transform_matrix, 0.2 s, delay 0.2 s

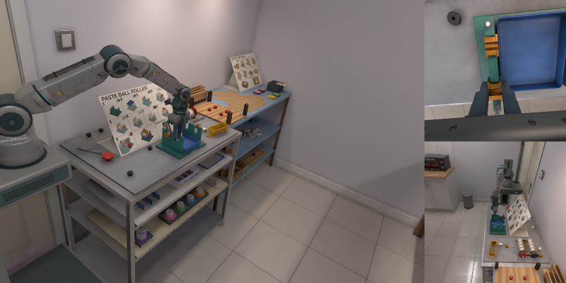R 689 -184 119, 0 1 -100, 100 0 0, 19. Base. Camera -294 -1007 804, 74 47 -48, 58 -81 12
matrix: 0.000 1.000 -0.004 0.689 1.000 0.000 0.011 -0.184 0.011 -0.004 -1.000 0.119; gripper: 0.019
base: 0.000 0.000 0.000

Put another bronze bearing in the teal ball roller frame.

matrix: 0.000 1.000 -0.003 0.690 1.000 0.000 0.011 -0.184 0.011 -0.003 -1.000 0.109; gripper: 0.000
